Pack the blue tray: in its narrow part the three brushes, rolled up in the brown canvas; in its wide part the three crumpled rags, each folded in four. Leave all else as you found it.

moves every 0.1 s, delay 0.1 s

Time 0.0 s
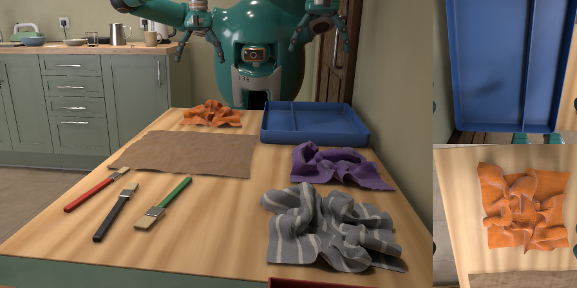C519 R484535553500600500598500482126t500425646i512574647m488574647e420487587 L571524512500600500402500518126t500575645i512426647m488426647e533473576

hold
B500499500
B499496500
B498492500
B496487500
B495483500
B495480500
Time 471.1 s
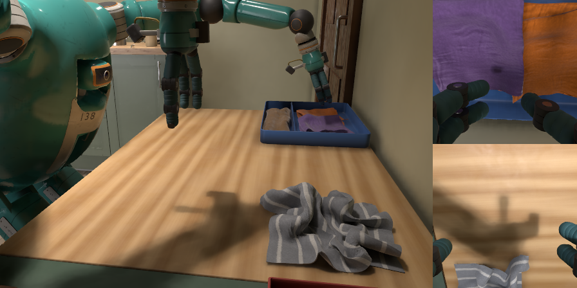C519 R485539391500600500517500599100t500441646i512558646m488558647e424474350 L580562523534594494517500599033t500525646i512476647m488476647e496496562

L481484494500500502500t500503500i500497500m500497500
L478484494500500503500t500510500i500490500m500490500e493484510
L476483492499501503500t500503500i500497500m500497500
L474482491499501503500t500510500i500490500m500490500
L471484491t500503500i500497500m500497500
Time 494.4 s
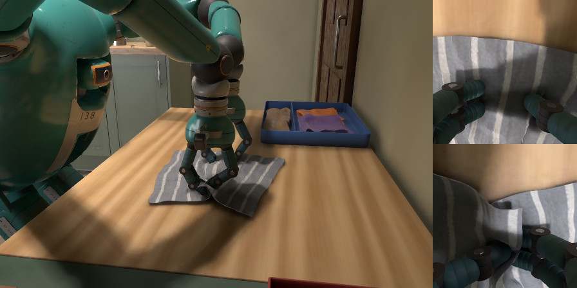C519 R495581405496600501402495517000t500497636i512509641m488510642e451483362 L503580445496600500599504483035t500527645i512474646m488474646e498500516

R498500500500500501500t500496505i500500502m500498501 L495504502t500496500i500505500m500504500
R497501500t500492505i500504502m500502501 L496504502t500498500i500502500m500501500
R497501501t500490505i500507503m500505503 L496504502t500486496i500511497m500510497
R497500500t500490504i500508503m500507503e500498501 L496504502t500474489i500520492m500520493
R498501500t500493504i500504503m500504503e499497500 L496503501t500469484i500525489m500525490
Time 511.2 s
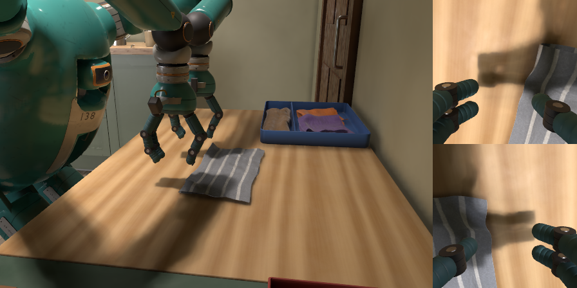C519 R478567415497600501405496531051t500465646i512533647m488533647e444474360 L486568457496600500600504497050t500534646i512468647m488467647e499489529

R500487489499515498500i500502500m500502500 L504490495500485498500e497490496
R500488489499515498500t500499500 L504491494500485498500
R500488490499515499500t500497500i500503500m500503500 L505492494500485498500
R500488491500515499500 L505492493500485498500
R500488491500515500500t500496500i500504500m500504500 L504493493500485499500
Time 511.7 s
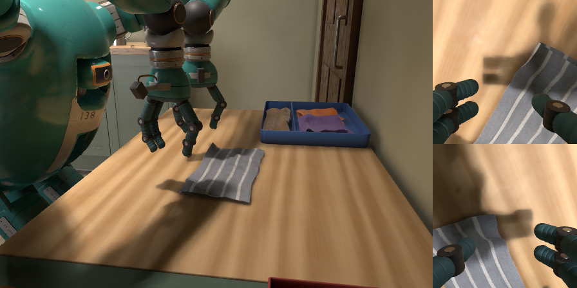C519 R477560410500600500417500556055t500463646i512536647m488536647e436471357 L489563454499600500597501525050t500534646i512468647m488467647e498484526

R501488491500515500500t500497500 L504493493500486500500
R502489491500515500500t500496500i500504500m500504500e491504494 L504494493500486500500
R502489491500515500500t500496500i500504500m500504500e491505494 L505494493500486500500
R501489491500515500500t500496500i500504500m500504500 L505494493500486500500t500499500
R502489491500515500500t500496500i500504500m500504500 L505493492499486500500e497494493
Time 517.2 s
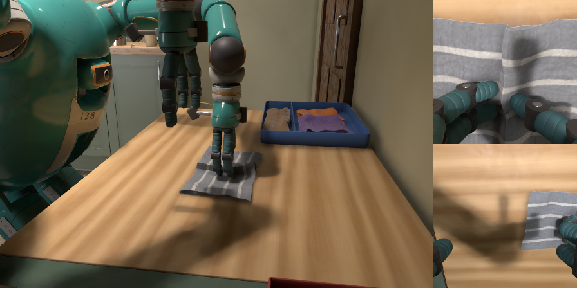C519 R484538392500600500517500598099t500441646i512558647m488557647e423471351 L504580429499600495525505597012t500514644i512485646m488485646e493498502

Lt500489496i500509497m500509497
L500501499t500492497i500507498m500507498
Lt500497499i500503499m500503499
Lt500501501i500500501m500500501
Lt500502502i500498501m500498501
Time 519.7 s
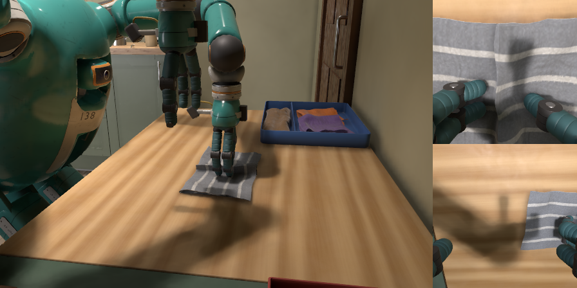C519 R484538392500600500517500598099t500441646i512558647m488557647e423471351 L504580431499600498525502597035t500527645i512475646m488474647e493498502

L500504500497500501500t500499500i500501500m500501500
Lt500496499i500504499m500504499
L500504498498500500500t500490498i500508498m500508498
L499504497t500499500i500501500m500502500
L499503497499500501500t500493499i500506499m500507499
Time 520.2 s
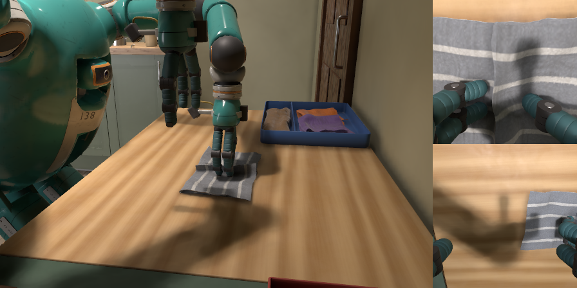C519 R484538392500600500517500598099t500441646i512558647m488557647e423471351 L504580431499600494525506597028t500523644i512477646m488478646e494498504

L499503497t500484495i500513497m500514496
L499503497t500475489i500521493m500521492
L499502497499500500500t500477489i500520492m500519492
L499501498499500500500t500488495i500512496m500512496
L499501499t500493498i500508498m500508498e499497499
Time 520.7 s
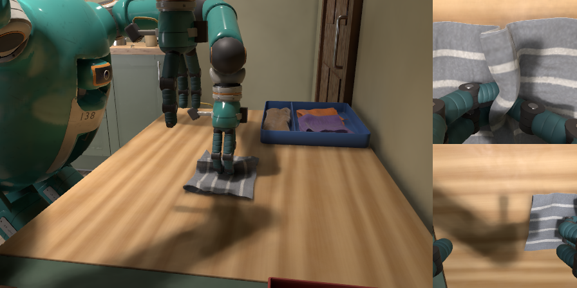C519 R484538392500600500517500598099t500441646i512558647m488557647e423471351 L504581429498600492525508597000t500507639i512490643m488490642e494499504

L499501498499500500500
Lm500509498
L500502498t500493498i500507498m500507498
Lt500495499i500506499m500506499
Lt500496500i500504499m500504499
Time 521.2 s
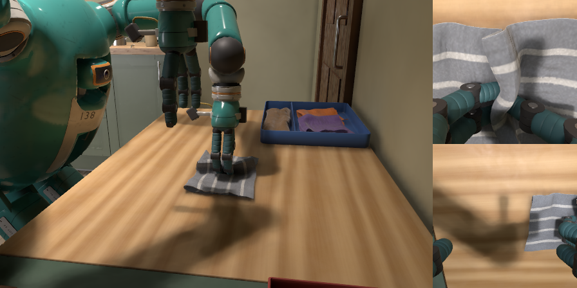C519 R484538392500600500517500598099t500441646i512558647m488557647e423471351 L503581428498600491524509597000t500508641i512490644m488491644e494498503

Lt500498501i500502500m500502500
Lt500500501i500501500m500501500
Lt500501501i500500501m500500501
Lt500502501i500499501m500499501
Lt500503502
Li500498501m500499501
Lt500503502
hold
Lt500504502i500499501
Lt500500501i500502500m500502500
L500502500501500500500t500490496i500510496m500510496
L500502500502500500500t500480489i500519492m500519491
L499501499503500499500t500474483i500523488m500523487
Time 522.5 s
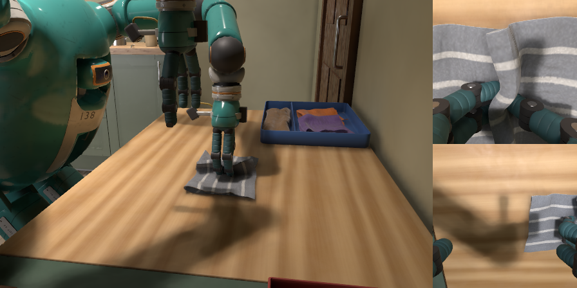C519 R484538392500600500517500598099t500441646i512558647m488557647e423471351 L503580428498600491524509597000t500508643i512490645m488491646e494498503

L499500499504500499500
L500500500504501499500m500522488
L500500500503501499500t500475484
L500500500503500499500
L500500500503499499500
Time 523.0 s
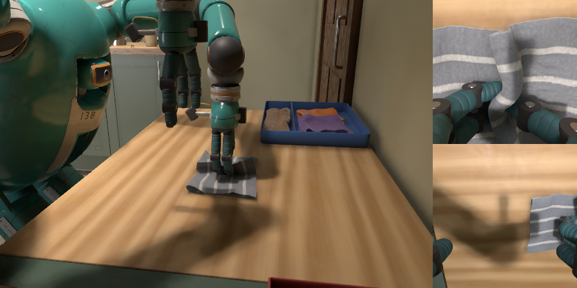C519 R484538392500600500517500598099t500441646i512558647m488557647e423471351 L503580428500600497525503597000t500507643i512491645m488492645e492498500

L500500500
L500500500501500500500
hold
hold
L500497500
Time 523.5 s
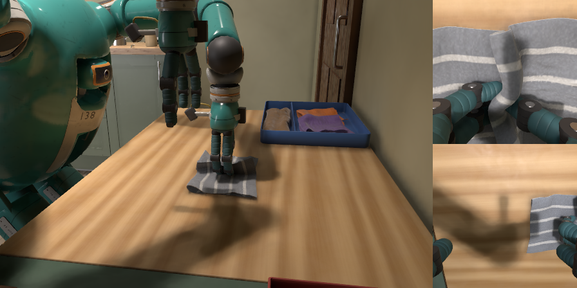C519 R484538392500600500517500598099t500441646i512558647m488557647e423471351 L503580428500600500525500597000t500507643i512491645m488492645e491498498

L500494500
L500492500
L500491500
L500490500
L500489500
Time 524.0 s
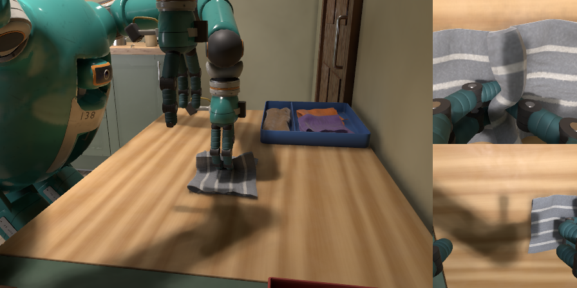C519 R484538392500600500517500598099t500441646i512558647m488557647e423471351 L503577428500600500525500597000t500507643i512491645m488493645e491496498

L500488500
L500488500
L500486500
L500485500e498488500
L500483500500499499500
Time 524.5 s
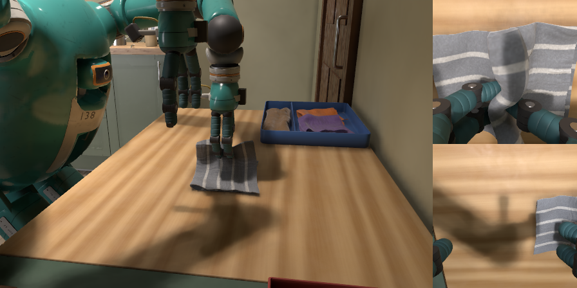C519 R484538392500600500517500598099t500441646i512558647m488557647e423471351 L503570428500600500525500597000t500507643i512491645m488493645e491493499

L501483501
L501483501500499499500
L501483501
L500482501500500499500
L501483501500500499500
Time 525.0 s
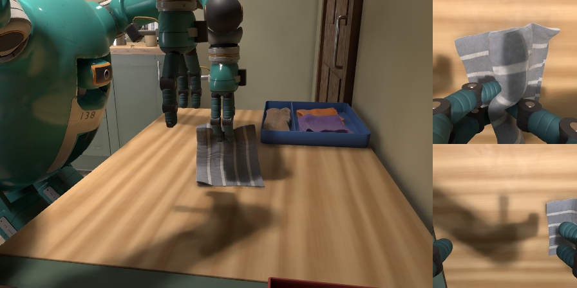C519 R484538392500600500517500598099t500441646i512558647m488557647e423471351 L504560428502600500523500597000t500507643i512491645m488493645e491487500

L502484502499499498500
L504483502
L507482503498499498500
L509483503498499498500
L511484504498499498500e499488508
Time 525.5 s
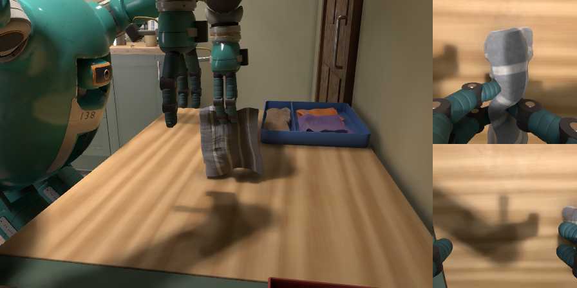C519 R484538392500600500517500598099t500441646i512558647m488557647e423471351 L506551430505600498522501598000t500507643i512491645m488493645e490482503

L512485505498499498500
L513488506497499498500
L514491506497499498500
L515494506
L515496506498500499500
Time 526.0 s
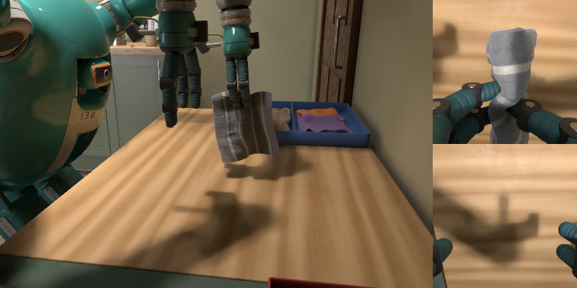C519 R484538392500600500517500598099t500441646i512558647m488557647e423471351 L513545432509599493520505598000t500507643i512491645m488493645e491477508

L517497507497500499500
L519497509497500499500
L520498510497499499500
L521498510497499499500
L522498510497500499500
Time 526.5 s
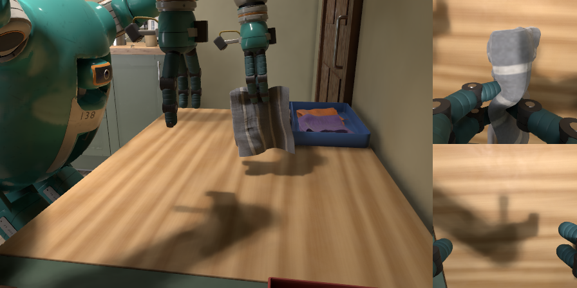C519 R484538392500600500517500598099t500441646i512558647m488557647e423471351 L523543437511599488520510598000t500507643i512491645m488493645e493479514

L523498511497500499500
L524499511497500499500e503503510
L523499511497500499500e503503509
L523499511496500499500e504505510
L523499511496500500500e503504508
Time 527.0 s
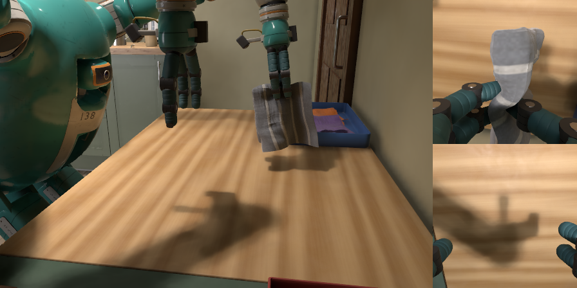C519 R484538392500600500517500598099t500441646i512558647m488557647e423471351 L535542442512598483520515597000t500507643i512491645m488493645e495481519

L522500512497500500500e503505507
L521499511497500500500
L520500511497500500500
L520501511497500500500
L520501511497500500500
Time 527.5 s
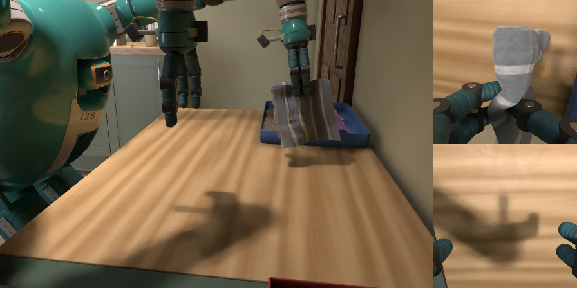C519 R484538392500600500517500598099t500441646i512558647m488557647e423471351 L547542448512596477520521596000t500507643i512491645m488493645e497484523

L519502511497500500500
L519504511497501501500
L519504511496501501500
L519504511496501500500
L519504511497500500500
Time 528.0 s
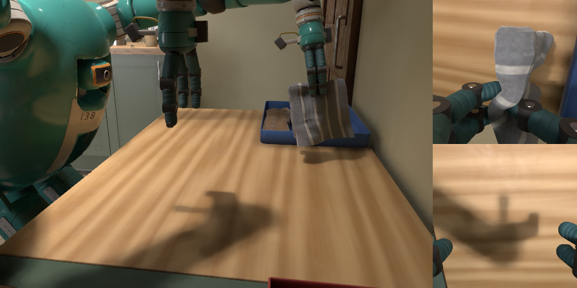C519 R484538392500600500517500598099t500441646i512558647m488557647e423471351 L557544454510595470521527594000t500507643i512491645m488493645e499489525

L518505511497500501500
L516505510497501501500
L510504507498501500500
hold
L501499500
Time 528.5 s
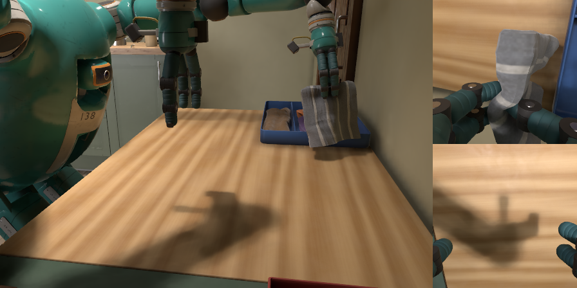C519 R484538392500600500517500598099t500441646i512558647m488557647e423471351 L565546459509594466521532592000t500507643i512491645m488493645e499494523

hold
hold
hold
hold
hold
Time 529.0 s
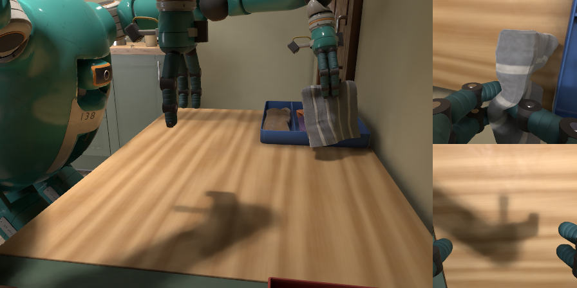C519 R484538392500600500517500598099t500441646i512558647m488557647e423471351 L565546459509594466521532592000t500507643i512491645m488493645e499494523

hold
hold
hold
hold
hold
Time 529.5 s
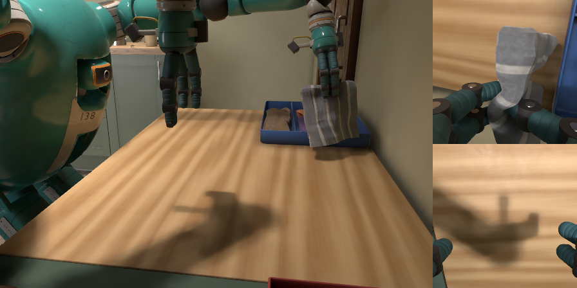C519 R484538392500600500517500598099t500441646i512558647m488557647e423471351 L565546459510594466521532592000t500507643i512491645m488493645e499494523

hold
hold
hold
hold
hold
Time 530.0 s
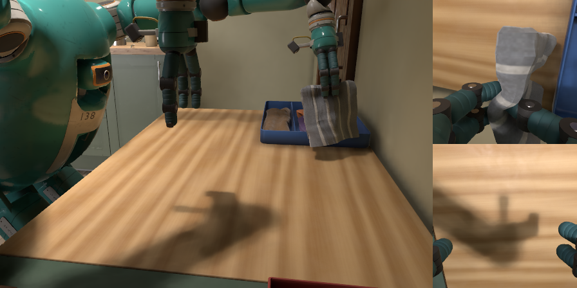C519 R484538392500600500517500598099t500441646i512558647m488557647e423471351 L565546459510594466521532592000t500507643i512491645m488493645e499494523

hold
L501505502498500501500
L502510504496501501500
L502512506495501502500
L502511507495501502500
L502511507496501501500
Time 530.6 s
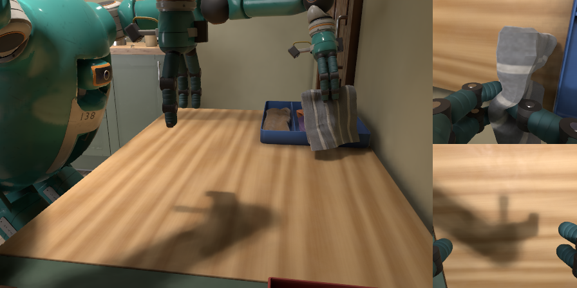C519 R484538392500600500517500598099t500441646i512558647m488557647e423471351 L565549460508592461522536591000t500507643i512491645m488493645e500497526

L502511508496500501500
L502510508496500501500
L503510509496500501500e502505509
L503510509496501501500
L503509510496501501500
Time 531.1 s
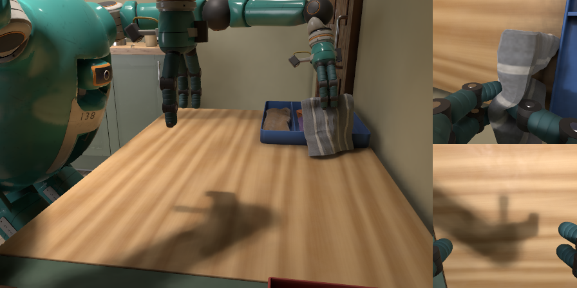C519 R484538392500600500517500598099t500441646i512558647m488557647e423471351 L567555464506589455521543588000t500507643i512491645m488493645e501501532

L503509512497500501500
L504508514497500501500
L503509514496500501500
L504509514496500500500
L504508515497500500500
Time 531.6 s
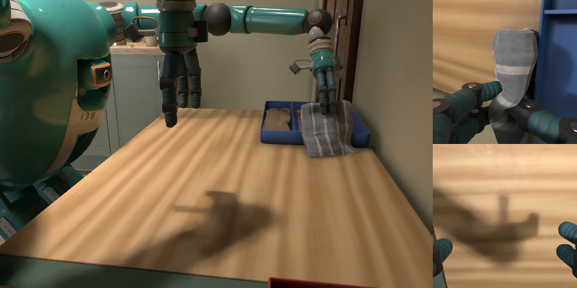C519 R484538392500600500517500598099t500441646i512558647m488557647e423471351 L568559471504586449521549584000t500507642i512491645m488493645e501505537

L503507514497500501500
L503507514
L503506514498500500500
L503505513498499500500
L503504512498499500500
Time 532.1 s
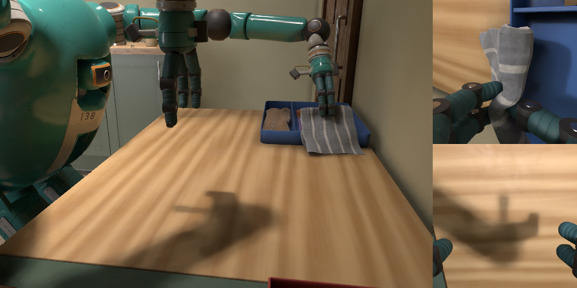C519 R484538392500600500517500598099t500441646i512558647m488557647e423471351 L570563478503583445521554582000t500507642i512491645m488493645e501509542

L503504512498500500500
L502505512498500501500
L502504512
L502503511499500500500
L502503512499500500500
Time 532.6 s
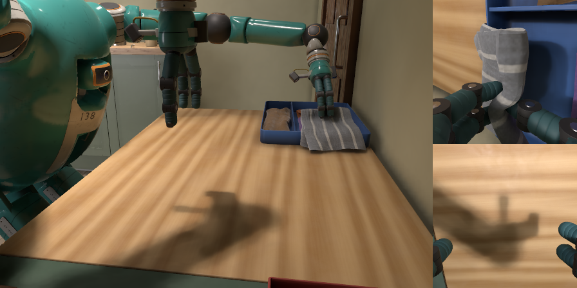C519 R484538392500600500517500598099t500441646i512558647m488557647e423471351 L571565485503581442519557580000t500507642i512491645m488493645e500512546

L502503512499500500500
L502502511499500500500
L502502509499500500500
L501501506
hold
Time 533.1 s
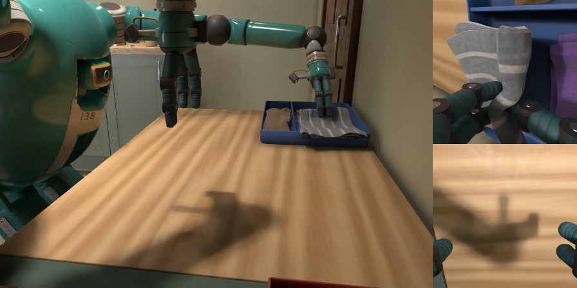C519 R484538392500600500517500598099t500441646i512558647m488557647e423471351 L572567491503580440520558579000t500507642i512491645m488493645e500513548

L500500500
hold
hold
hold
L501500503
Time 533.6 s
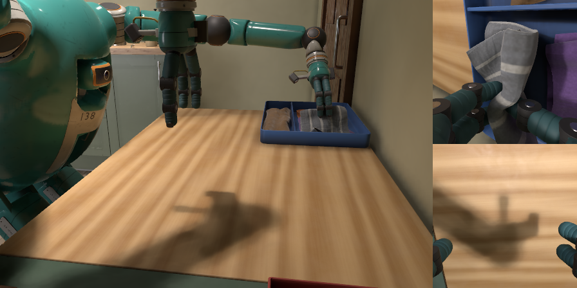C519 R484538392500600500517500598099t500441646i512558647m488557647e423471351 L573567491503580440520558579000t500507642i512491645m488493645e500513549

L501501506
L501501507499500500500
L501501507e500498502
L502501507
L502501507
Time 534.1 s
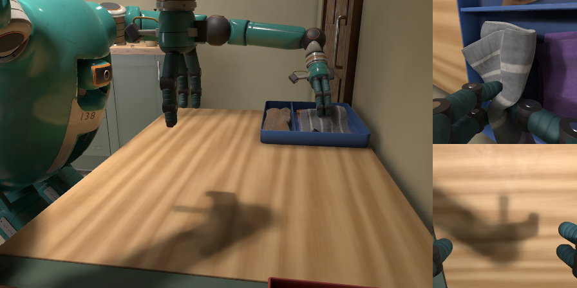C519 R484538392500600500517500598099t500441646i512558647m488557647e423471351 L573567494503580440520559578000t500507642i512491645m488493645e500513549

L501502507
L501501507
L502501507499500500500
L502501507
L501501507
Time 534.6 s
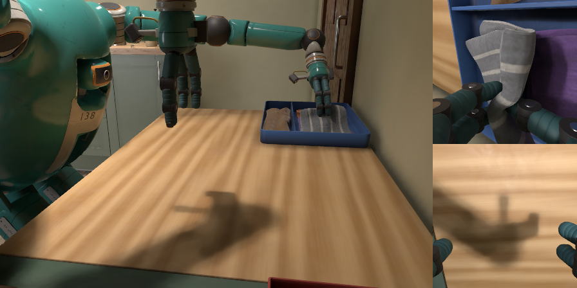C519 R484538392500600500517500598099t500441646i512558647m488557647e423471351 L574568498503579439520559578000t500507642i512491645m488493645e499514549

L501500507
L501501507500499499500
L501501506
L501500504499500500500
hold
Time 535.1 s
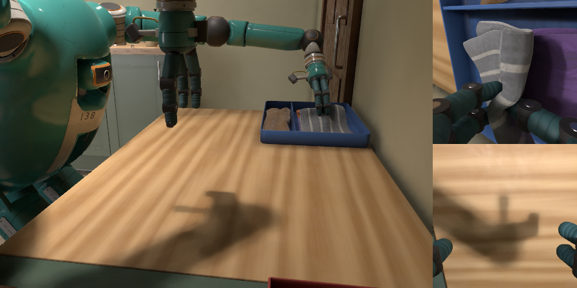C519 R484538392500600500517500598099t500441646i512558647m488557647e423471351 L574568501504579439519559578000t500507642i512491645m488493645e499514552

hold
L500500500
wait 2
L500502502
L501503504501500499500
L501504505
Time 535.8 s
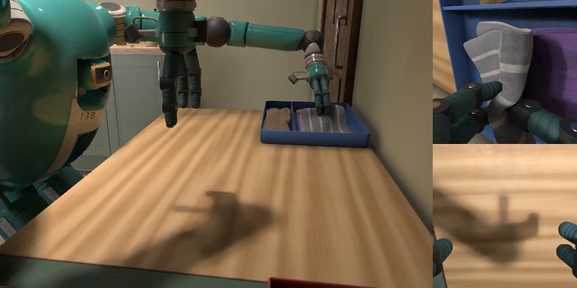C519 R484538392500600500517500598099t500441646i512558647m488557647e423471351 L575569502504579438520560578000t500507642i512491645m488493645e499514551

L501504505
L501504505501499500500
L500504504
L500504505
L501504505500500499500
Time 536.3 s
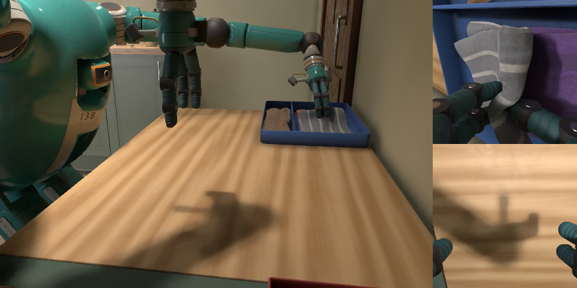C519 R484538392500600500517500598099t500441646i512558647m488557647e423471351 L575571504505580440519559579000t500507642i512491645m488493645e499515552

L501503504
L501504505501499499500
L501504505
L501504505
hold
